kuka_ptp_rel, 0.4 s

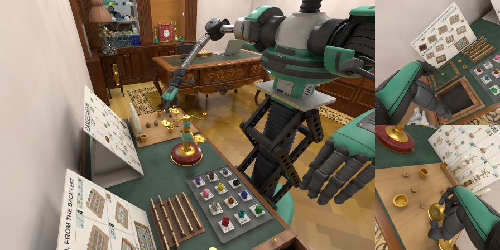R joints 89 81 -125 98 107 -17 -31, 420 -382 61, -1 0 -100, 86 51 -1, 25, tips 17 18 107, 16 73 108, 6 44 68, -10 41 60, -22 40 54. L joints 121 107 -109 123 76 -66 18, 395 429 315, 0 1 -100, -100 0 0, 96, tips 15 12 123, 21 -106 124, 4 -106 125, -13 -107 122, -28 -104 102. Torso joints 342. Base. Camera 734 544 579, -34 -77 -53, -91 41 0

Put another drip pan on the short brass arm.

R: PTP_REL {A1 5.50, A2 2.62, A3 3.07, A4 14.58, A5 -22.11, A6 -8.88, A7 22.88}
R: GRIP(10.1)
R: SET_thumb({thumb_x -0.3, thumb_y 1.1, thumb_z -0.4})
R: SET_index({index_x 0.0, index_y -1.0, index_z -0.8})
R: SET_middle({middle_x 0.0, middle_y 0.0, middle_z -3.3})
R: SET_ring({ring_x -0.1, ring_y 1.3, ring_z -3.6})
R: SET_little({little_x -0.4, little_y 1.2, little_z -2.0})
L: PTP_REL {A1 0.00, A2 -0.01, A3 0.02, A4 0.05, A5 -0.03, A6 -0.03, A7 0.06}
